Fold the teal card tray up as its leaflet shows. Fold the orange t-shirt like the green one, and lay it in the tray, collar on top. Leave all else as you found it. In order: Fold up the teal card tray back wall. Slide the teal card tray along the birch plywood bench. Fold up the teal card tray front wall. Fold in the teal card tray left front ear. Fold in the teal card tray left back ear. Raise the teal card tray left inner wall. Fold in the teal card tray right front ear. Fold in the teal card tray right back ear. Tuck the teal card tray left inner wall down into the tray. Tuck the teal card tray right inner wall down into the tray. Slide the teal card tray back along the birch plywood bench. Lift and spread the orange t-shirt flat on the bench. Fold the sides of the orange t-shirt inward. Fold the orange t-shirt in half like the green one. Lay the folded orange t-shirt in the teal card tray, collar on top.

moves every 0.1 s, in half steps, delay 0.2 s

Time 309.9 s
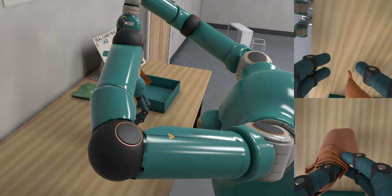C529 R484594494487597478405494529000t500492646i512505647m488506647e550575536 L491612418500598522401496515036t500527646i512474647m488474647e492573334

R493506491500530500500 L488496515516490500500i500499500m500499500
R493504489500532500500 L490496515516490498500t500501500i500499500m500499500
R493504489500532500500 L490496515518490498500
R493504489500534500500 L490496515518490500500t500502500i500499500m500499500
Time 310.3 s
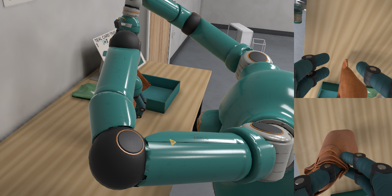C529 R482595492482597481413493549000t500492646i512505647m488506647e551573536 L489611422498594533400495507039t500528646i512472647m488472647e493574331

R493506489500534500500 L490496515516490500500
R493506489500534500500 L488496517516490498500i500499500m500498500
R491506489500536500500 L488496517516490498500i500499500m500499500
R491506489500536500500 L488496515516490500500t500501500i500499500m500499500
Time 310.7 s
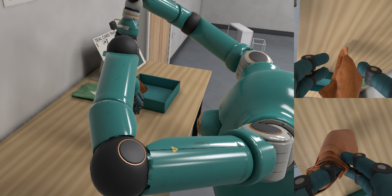C529 R480596490478597486428494569000t500492646i512504647m488506647e550572536 L486610426496590544400496499041t500530646i512472647m488472647e494576328

R491506489500536500500e495488491 L490496515516490500500i500499500
R493506489500536500500 L490496515516490500500i500498500m500499500
R493506489500536500500 L490498515516490498500i500499500
R491506489500534500500 L488496515516490498500t500501500i500499500m500498500
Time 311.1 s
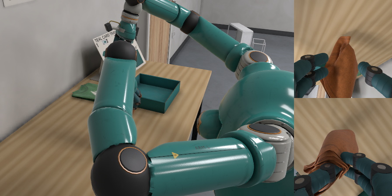C529 R478598488475597493449494586000t500492646i512504647m488506647e549571534 L484609429493584554400497491043t500531646i512471647m488471647e495578326

R491506489502534500500 L488496515516490500500i500499500m500499500
R493506489502534500500 L490498515516490500500
R493506489500532500500 L494502513514492500500
R493506489500532500500 L496508512510494499500
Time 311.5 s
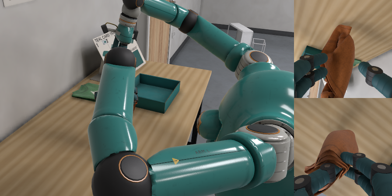C529 R477599485474597500474493596000t500492646i512504647m488506647e546569531 L481608433489577563401500483045t500531646i512470647m488469647e495580324

R493504491500532502500 L496510512508496499500
R493504491500528502500 L496510512508496499500
R493506491500526500500 L498510512508494501500
R493504491500526500500 L499510510508494501500
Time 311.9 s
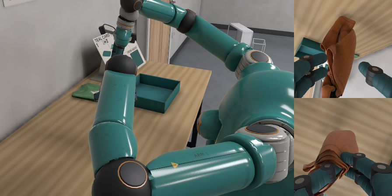C529 R475600483474596506497493600000t500492646i512504647m488506647e544569528 L480609436486572568402502479045t500532646i512469647m488469647e495583323

R495502491500524500500 L499510510508496499500
R495502493500522500500 L497512510508496499500
R495504493500520500500 L496512512508494499500
R497504494500518500500 L496510512508494499500
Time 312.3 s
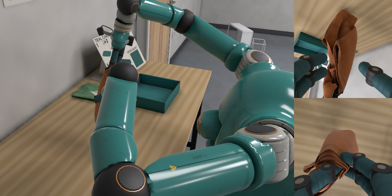C529 R474601482476597510515494599000t500492646i512504647m488506647e541568525 L480611438484567572403503475045t500532646i512469647m488469647e495585323

R497502496500516500500 L496510512508496501500
R497502496500512500500 L497510510508496501500
R498502498500508500500 L499506506
hold
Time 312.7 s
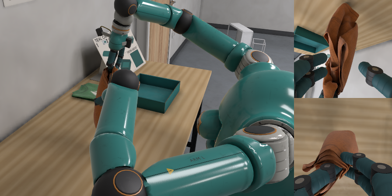C529 R473602480478597513528494596000t500492646i512504647m488506647e539568522 L479614441481563575404505472045t500532646i512469647m488469647e494587323

hold
hold
hold
hold
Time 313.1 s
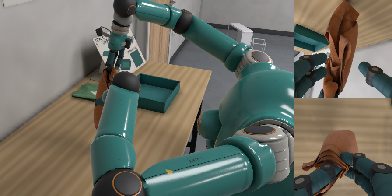C529 R473602480478597514530494595000t500492646i512504647m488506647e539568522 L479614441480562576405505471045t500532646i512469647m488469647e494588323

hold
hold
hold
hold
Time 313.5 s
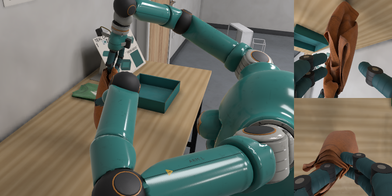C529 R473602480478597514530494595000t500492646i512504647m488506647e539568522 L479614441480562576404505471045t500532646i512469647m488469647e494588323

hold
hold
hold
L490510511500508500500t500498500i500502500m500502500
L483518522500518498500t500494498i500504499m500504499
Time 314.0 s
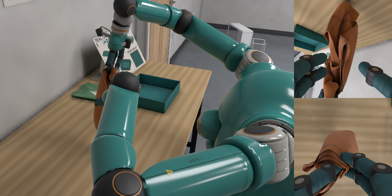C529 R473602480478597514530494595000t500492646i512504647m488506647e539568522 L479614441480562576405505471045t500532646i512469647m488469647e494588323

L480522528500522498500t500496500i500503500m500503500
L480522528500524500500t500492498i500506499m500506499e484518526
Re502492498 L480522526500522500500t500484495i500513497m500513497
L482522526498520500500t500498500i500501500m500501500
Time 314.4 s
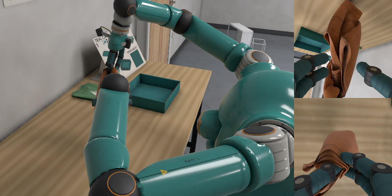C529 R473602480478597514530494595000t500492646i512504647m488506647e539568522 L476617445489562578402506481038t500528645i512472646m488472646e492592327

L488522529498514500500t500490497i500509498m500508498
L496526532t500507503i500497502m500496502
L500526532
L500526532
